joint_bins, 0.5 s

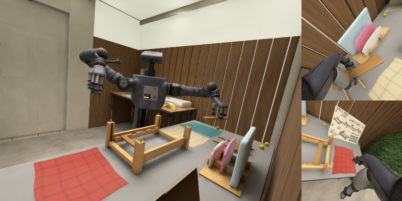R joints 11 120 5 121 104 -57 35, 443 -360 293, 0 0 -100, 100 0 0, 96, tips 15 -12 123, 21 106 124, 4 106 125, -13 107 122, -28 104 102. L joints 74 91 -60 126 72 -75 47, 446 394 189, 0 0 -100, -99 -17 0, 25, tips 15 -25 124, 24 -65 126, 6 -66 125, -10 -42 56, -22 -42 51. Torso joints 596. Base. Camera 1195 -282 390, -95 26 -16, 24 96 13

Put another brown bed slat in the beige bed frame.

128 127 127 129 127 129 129 255 128 128 128 128 128 128 128 128 128 128 128 128 128 128 128 146 76 129 137 135 108 126 28 128 128 128 128 128 128 128 128 128 128 128 128 128 128 128 130 128 128 128
